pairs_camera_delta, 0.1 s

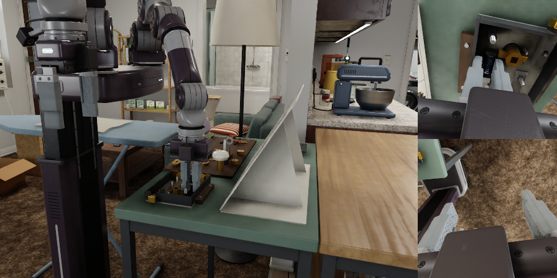R -233 -41 571, -1 97 26, -20 25 -95, 94. L -45 117 834, -2 97 26, -96 -9 27, 17. Base. Camera 352, 1 -97 -25

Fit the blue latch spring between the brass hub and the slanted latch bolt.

R: position x=-1 y=-1 z=+1 rotation rx=-0.1 ry=+0.0 rz=-0.1 | L: position x=+0 y=-37 z=+0 rotation rx=+0.1 ry=-1.0 rz=-0.2 grip=+1 | base forward=+0 left=+0 turn_left=+0.0
